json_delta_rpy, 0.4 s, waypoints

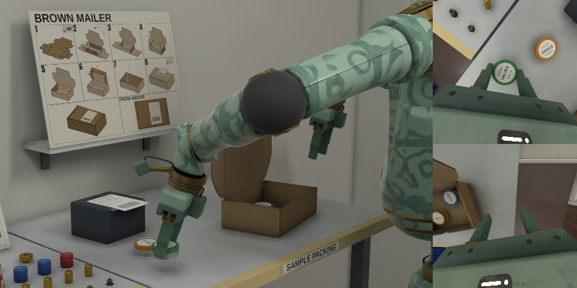R 367 -268 929, 21 -2 -98, -7 -100 0, 60. L 486 328 849, 29 5 -95, 17 -99 0, 50. Base. Camera -103 1425 1280, 40 -90 -19, -91 -41 1

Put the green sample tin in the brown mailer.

{"right": {"position": {"x": 0.1, "y": 0.0, "z": 0.0}}, "left": {"position": {"x": -13.6, "y": -59.1, "z": 51.5}, "rotation": {"roll": -0.1, "pitch": -0.2, "yaw": -2.1}, "grip": 0.37}, "base": {"forward": 0.1, "left": 0.2, "turn_left": 0.0}}
